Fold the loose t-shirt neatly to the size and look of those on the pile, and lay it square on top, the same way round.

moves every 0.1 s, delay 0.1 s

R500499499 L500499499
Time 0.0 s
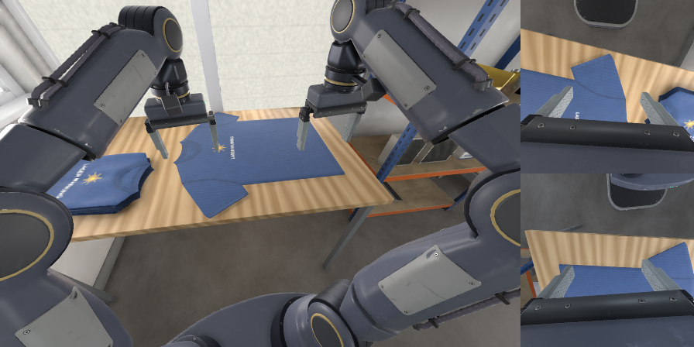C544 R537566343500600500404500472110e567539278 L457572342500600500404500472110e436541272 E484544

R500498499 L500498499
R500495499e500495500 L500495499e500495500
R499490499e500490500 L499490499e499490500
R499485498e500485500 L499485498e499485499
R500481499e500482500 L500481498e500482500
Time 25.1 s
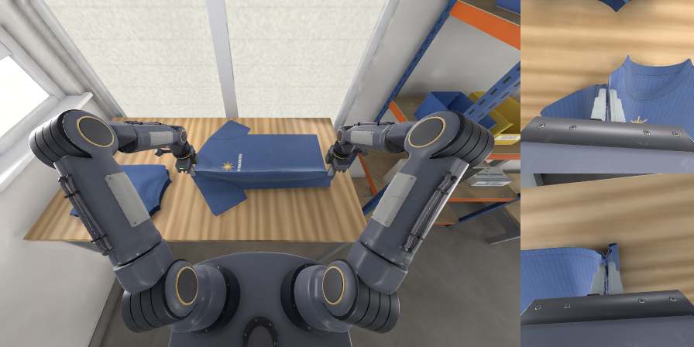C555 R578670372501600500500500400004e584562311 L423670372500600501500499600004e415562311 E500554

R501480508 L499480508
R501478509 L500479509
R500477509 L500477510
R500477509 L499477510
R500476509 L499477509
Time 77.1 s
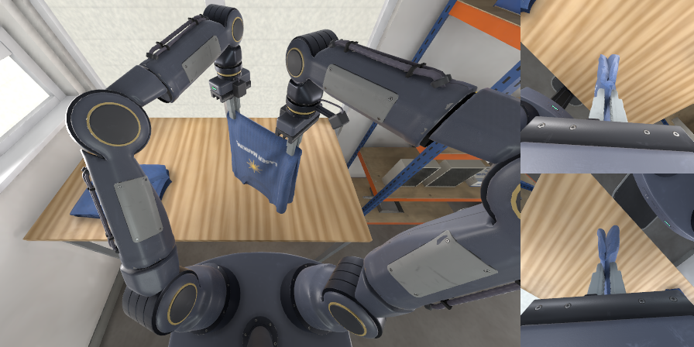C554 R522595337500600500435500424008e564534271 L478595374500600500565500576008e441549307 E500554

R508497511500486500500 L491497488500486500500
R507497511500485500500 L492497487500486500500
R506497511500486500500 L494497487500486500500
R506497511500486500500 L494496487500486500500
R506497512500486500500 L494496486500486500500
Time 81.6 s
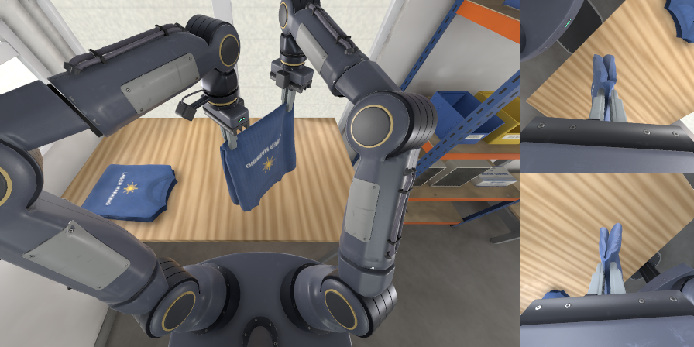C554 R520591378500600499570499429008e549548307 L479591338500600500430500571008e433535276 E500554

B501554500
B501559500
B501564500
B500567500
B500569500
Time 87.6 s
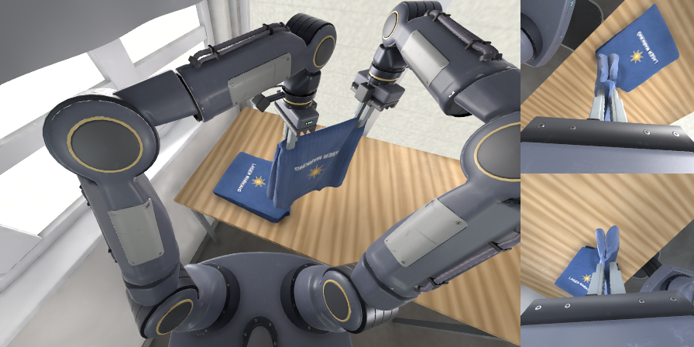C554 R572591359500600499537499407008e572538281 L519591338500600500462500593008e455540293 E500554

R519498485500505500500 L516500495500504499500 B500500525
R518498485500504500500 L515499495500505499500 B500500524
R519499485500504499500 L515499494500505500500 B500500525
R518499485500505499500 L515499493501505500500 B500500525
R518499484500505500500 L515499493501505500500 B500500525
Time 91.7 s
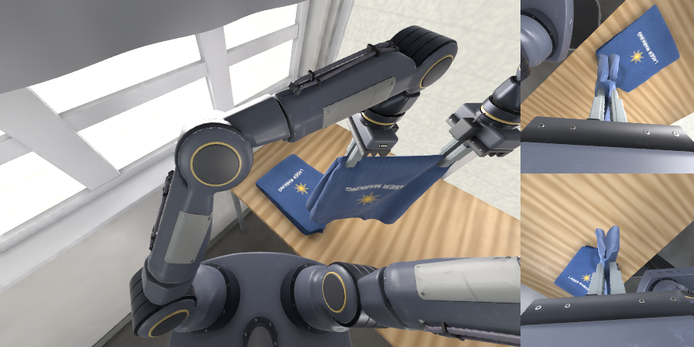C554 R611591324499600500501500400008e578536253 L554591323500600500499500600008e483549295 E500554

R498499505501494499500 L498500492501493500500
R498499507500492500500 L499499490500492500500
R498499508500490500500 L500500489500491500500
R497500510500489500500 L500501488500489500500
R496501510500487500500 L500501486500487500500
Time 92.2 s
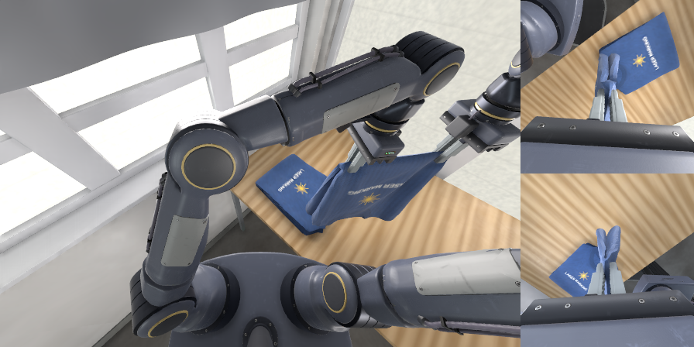C554 R610591328500600500516500401008e578536256 L554591319500600500485500599008e481547293 E500554

R495502511500486500500 L501501485500486500500
R494502512501486500500 L503502485500486500500
R494503512501486500500 L503503485500486500500
R493503510500487500500 L503504486500487499500
R493504509500487500500 L503504487500487499500
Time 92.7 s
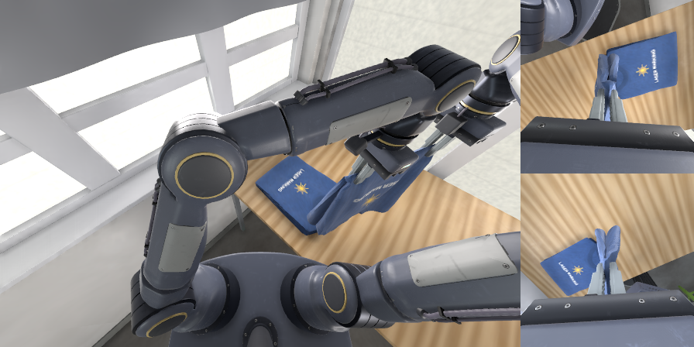C554 R608593334500600500540500408008e578536261 L556593312500600500461500592008e482545289 E500554

R492504509501487500500 L503504488500487500500
R492506510500487500500 L504506488500487500500
R490508510500487500500 L505509487500487500500
R489510510500488500500 L504511490500487500500
R488511510500488500500 L502512492500488500500
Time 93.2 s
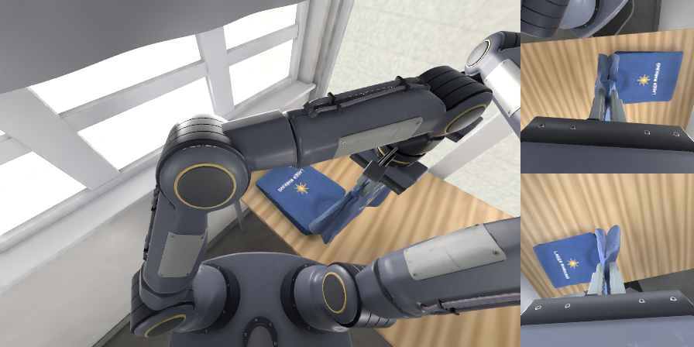C554 R604597340500600500560500420008e578537266 L558597306500600500440500580008e483544285 E500554

R489511509501491500500 L500511495500491500500
R491510507501495499500 L498510498500495500500
R491509507500498499500 L494509503500498499500
R490508508 L490508508499499499500
R488507510499499499500 L487507511
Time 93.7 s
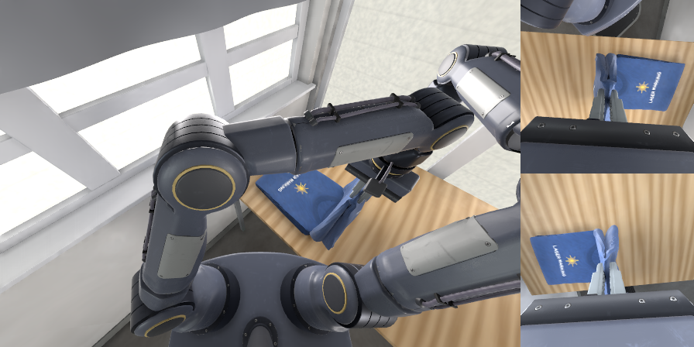C554 R599603345500600500569500427008e578537270 L558603306500600500431500573008e482544285 E500554

R487506511 L487507511499500499500
R486506512499500499500 L487507512499500498500
R487506511 L487506512
R487506511499500499500 L487506511
R488506511 L487506511499500499500
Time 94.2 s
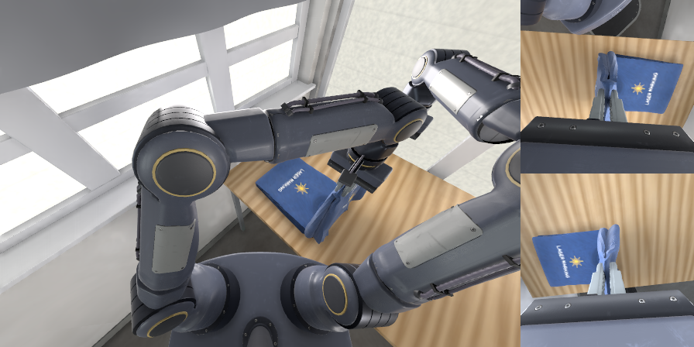C554 R593607351502600498569497428008e577538276 L552607312502600498431503573008e477543288 E500554

R487506511500500499500 L487506511
R487506511500500499500 L487505511
R488505511 L488506510
R488506511499500499500 L488506511499500499500
R488506511 L488507510
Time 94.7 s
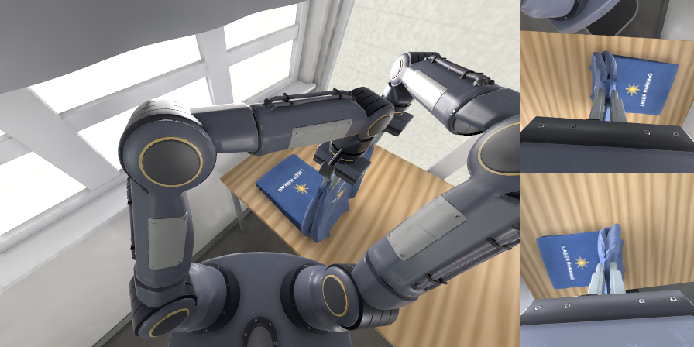C554 R587611358503600497569495428008e575540282 L545611319503600497431505573008e472542291 E500554

R487506510499500499500 L488507510499499499500
R488506509 L488507510
R489507510499499499500 L488507510499500499500
R489507510 L489507510
R489507509500500499500 L489507509499500499500
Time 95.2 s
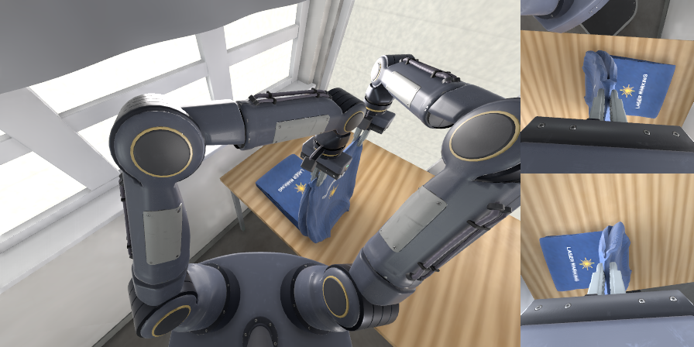C554 R581615364505600495569493428008e573542289 L540615325505600495431507572008e468542294 E500554

R490506508500500499500 L490506507
R491504507 L491504506
R493503505499500499500 L493504505500500499500
R495503503 L495503504
R496502502 L496502503
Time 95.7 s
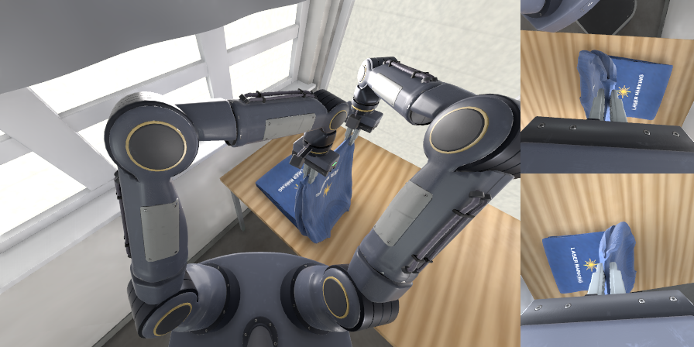C554 R577618368507600493569491428008e571544295 L536619329507600494432509572008e465543295 E500554

R497501502 L497501501
hold
hold
L498499499
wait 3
R498498499
R497498498 L498499499
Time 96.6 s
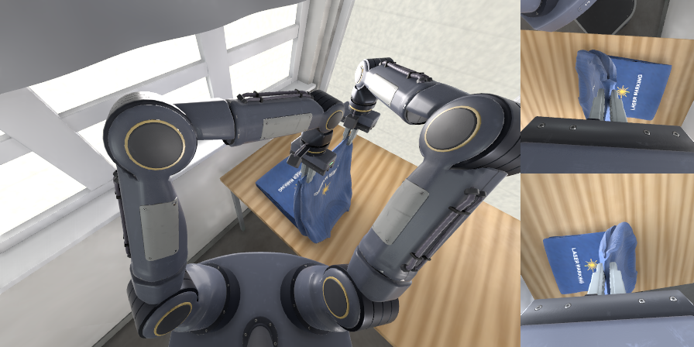C554 R576619369507600493569491428008e570544296 L535619330507600494432509572008e464543296 E500554

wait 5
L499499499
hold
R499499500 L499500499499499499500
R498500501 L498500500
R497502502499500499500 L496502502
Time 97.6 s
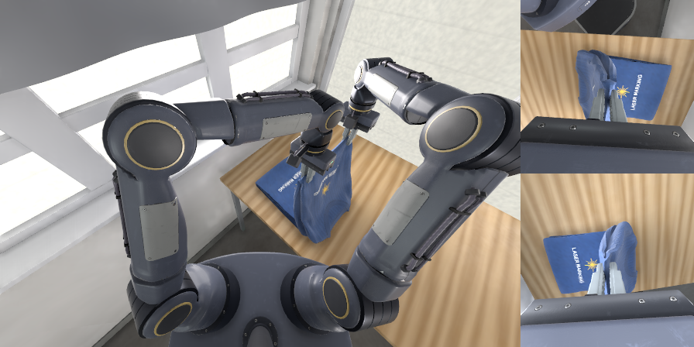C554 R576619369507600494569491428008e570544296 L534619330507600493431510572008e464543296 E500554

R495504502 L495504503
R494506503 L494506504499500500500
R493507505 L493507505499500499500
R492508507 L493508506
R491509508499500499500 L491510507
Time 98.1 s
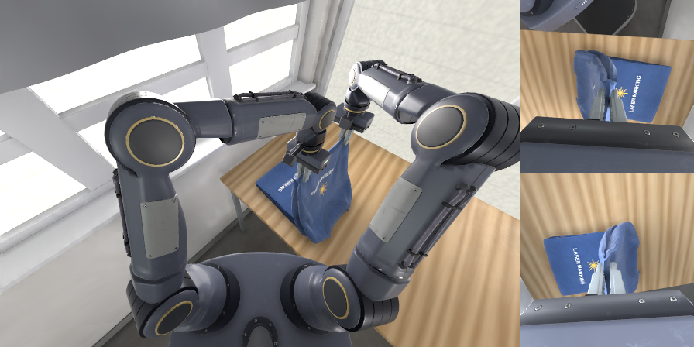C554 R574622371507599492568489428008e569546299 L532622332508599492431511572008e463544298 E500554

R490512509 L490512508499499499500
R490513510499499499500 L489514509
R489514510 L488515510499500499500
R489515510500500499500 L489515510
R489515510499500499500 L488515510499500499500
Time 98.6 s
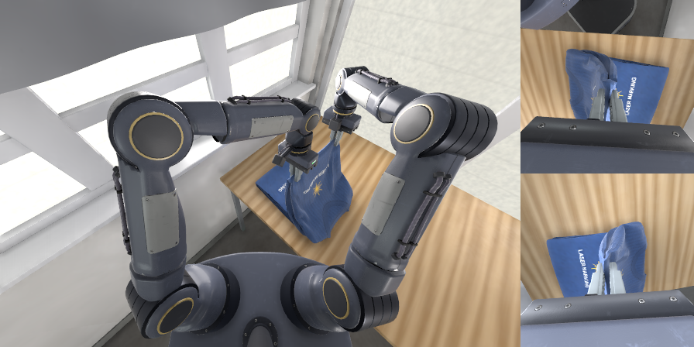C554 R569629377509599491569487429008e566550306 L528629337509599491431513571008e460545301 E500554

R489515510499500499500 L488516510
R488516510500500499500 L489516511499500499500
R489516510500500499500 L489516510
R489516510499500499500 L489516510499500499500
R489516510499500499500 L489516510
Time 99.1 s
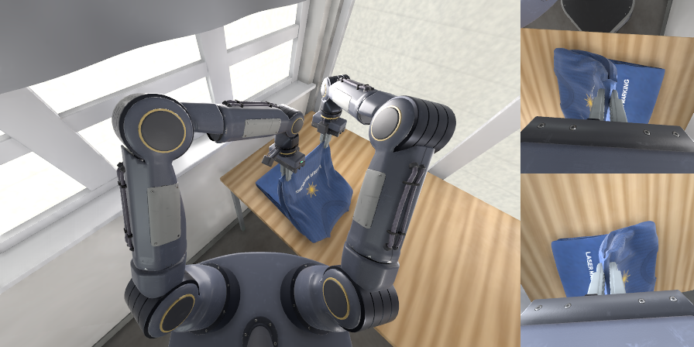C554 R563638383510599490568485428008e562556314 L522638343511599489432515571008e458548306 E500554

R489517509 L489517509499500499500
R490516509500500499500 L489517509
R490516509499500499500 L490516509500499499500
R490517509 L490517509500499499500
R490518509500500499500 L489518509499500499500
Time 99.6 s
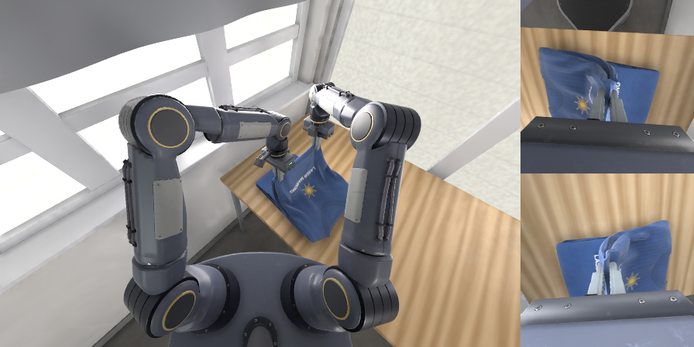C554 R558647388512599488568483429008e558563322 L516647349512598488432517571008e457552311 E500554

R490517509500500499500 L489518509499500499500
R490517509 L490517509
R490517509499500499500 L490517508500500499500
R490517509 L490517509
R489517509 L490517509499500499500
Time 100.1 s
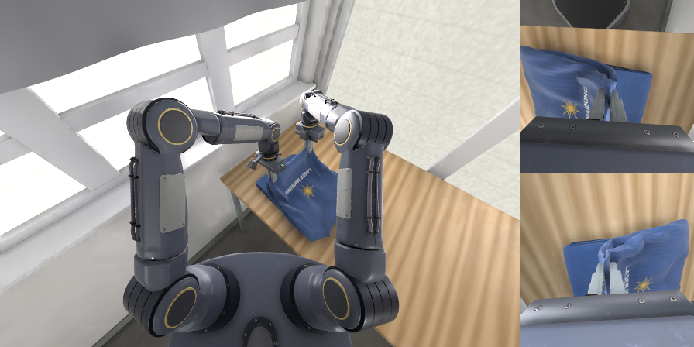C555 R553657394513598486567481429008e554573328 L511657354514598487432519571008e455558316 E500554

R490517509 L491517509
R490517509 L491517509
R490517508500500499500 L490517509
R490517508 L490517509
R491516508 L491516509
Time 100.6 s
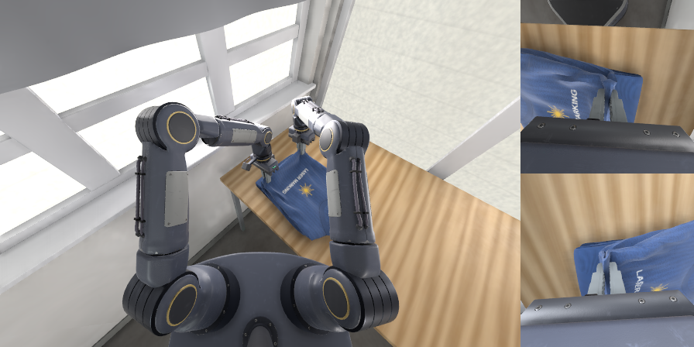C555 R548666399514598486567480429008e549583334 L507666359515598486432520571008e454564322 E500554

R492514507 L492515508
R492513506 L493513507
R493511505 L493511506
R494509504 L494509505500500499500
R495507503 L496508504
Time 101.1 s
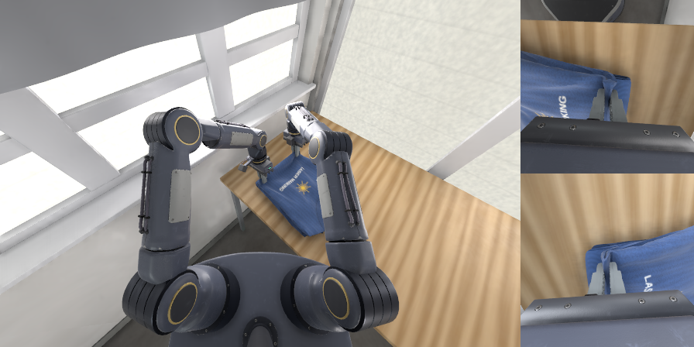C555 R543675403515598486567480429008e546594337 L502675364515598486432520571008e453569326 E500554

R496506502 L497506503
R497504501 L497504502
R498503501 L497503501
hold
R499502500500500500500
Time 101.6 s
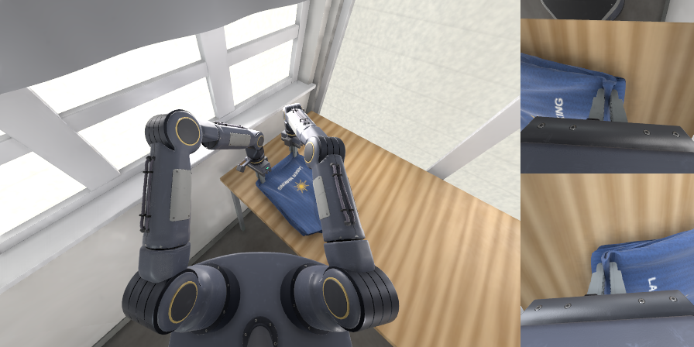C554 R541678405515598486567479429009e544600339 L501678366516598485433522571009e452572328 E500554

R499501499 L499502500500500501500
hold
hold
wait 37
L498502500501500501510
L498501500501500502507
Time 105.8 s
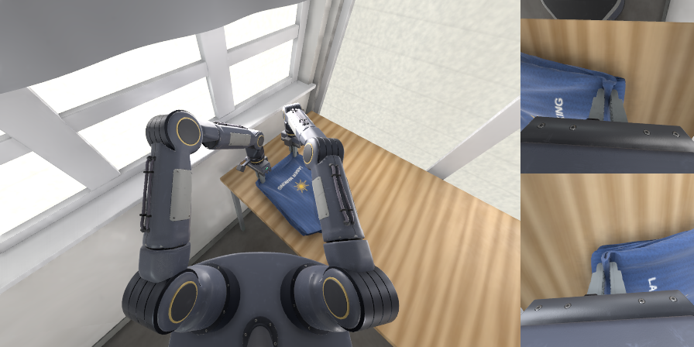C554 R541678405515598485567479429009e544601339 L501678366516598484433522571009e452572328 E500554

L499501500501500502515
L500500499
L501498497500500501514
L502497497
L502498497
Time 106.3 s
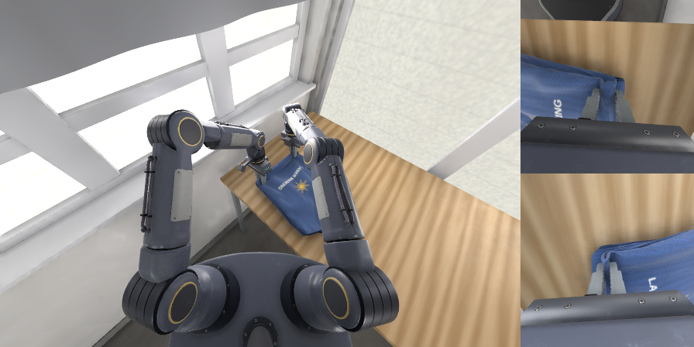C555 R541678405515598485567479429009e544600339 L501678366514598485432520571030e453572327 E500554

L502498499501500499500
L502499501
L503499502502499498500
L505499504503499497500
L506499505503499497500
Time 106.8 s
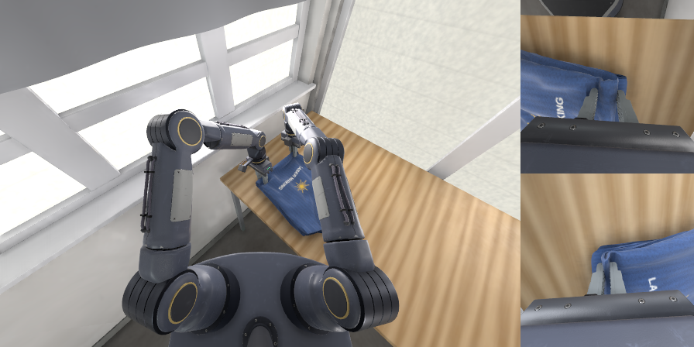C555 R541678405515598485567479429009e544600339 L502677366516598487432520571030e453571327 E500554

L506500506503499497500
L506500506504499497500
L506500505504499496500
L506499505503499496500
L506499506503499496500
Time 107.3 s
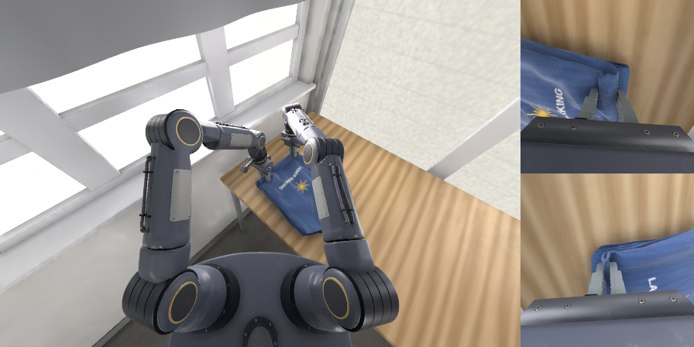C554 R541678405515598485567479429009e544600339 L506677370522597493432520571030e452571327 E500554

L506499505503499497500
L506500504503499497500
L505500503
L503500502502500499500
L501499501
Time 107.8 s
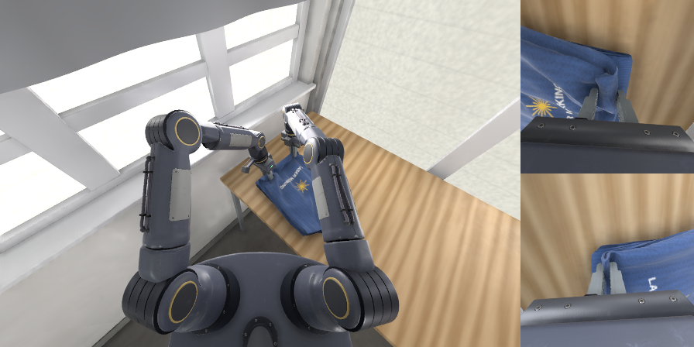C555 R541678405515598485567479429009e544600339 L509677373527596498432520571030e451572328 E500554

hold
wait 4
L501500499
hold
hold
hold
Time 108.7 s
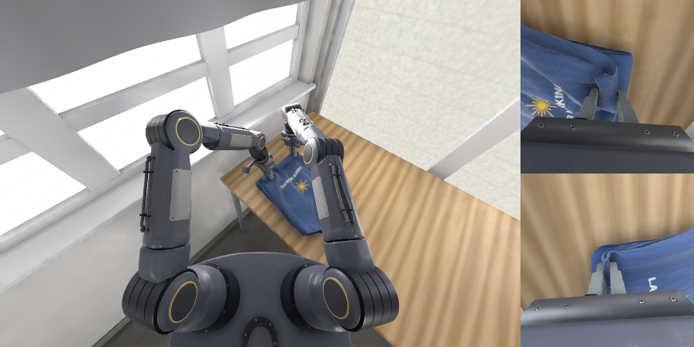C555 R541678405515598485567479429009e544600339 L509677373527596499432520571030e452572328 E500554

hold
hold
L500499499500500499492
L500500500
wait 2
L499500499500500499490
L499500499500500499490
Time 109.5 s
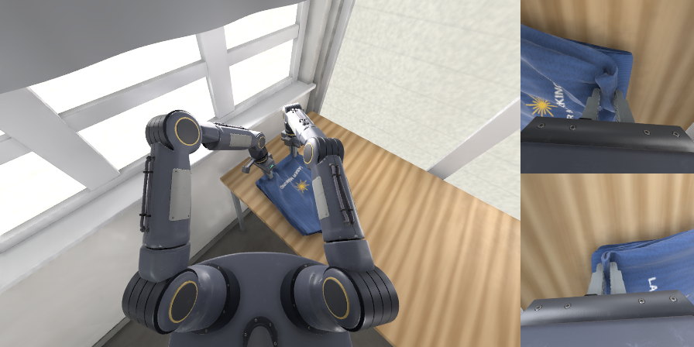C555 R541678405515598485567479429009e544600339 L509678373528596499433520571022e451572328 E500554

hold
hold
L500500499500500500493
L500500499500500500493
hold
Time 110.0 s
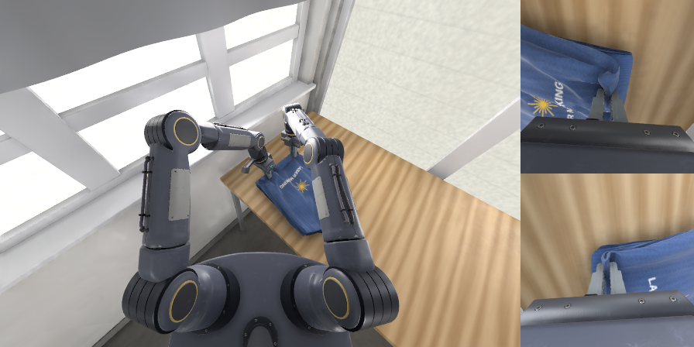C554 R541678405515598485567479429009e544600339 L509678373529596498433521571009e451573328 E500554

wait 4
L498500498
L497499497
L495499496
L493499494
L492499493
